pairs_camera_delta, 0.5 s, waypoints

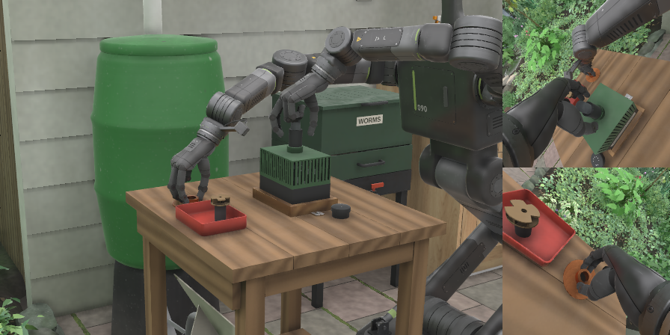R -141 69 1670, -1 97 26, -82 14 -56, 27, tips 16 26 124, 24 67 125, 6 68 125, -9 40 63, -21 40 56. L 102 -87 1641, -1 96 27, 100 -1 9, 56, tips 15 -11 125, 24 -82 126, 6 -82 125, -10 -41 63, -22 -39 57. Base. Camera 519, 1 -97 -26

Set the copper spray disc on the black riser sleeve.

R: position x=+0 y=-1 z=+0 grip=-15 thumb thumb_x=+2 thumb_y=+18 thumb_z=-5 index index_x=-1 index_y=-9 index_z=-2 middle middle_x=+0 middle_y=-10 middle_z=-3 ring ring_x=-1 ring_y=+1 ring_z=-6 little little_x=+0 little_y=+1 little_z=-4 | L: position x=+0 y=-12 z=-3 grip=+1 thumb thumb_x=+0 thumb_y=-1 thumb_z=+0 index index_x=+0 index_y=+0 index_z=+0 middle middle_x=+0 middle_y=+0 middle_z=+0 ring ring_x=+0 ring_y=+1 ring_z=+2 little little_x=+1 little_y=+0 little_z=+3 | base forward=+0 left=+0 turn_left=+0.0
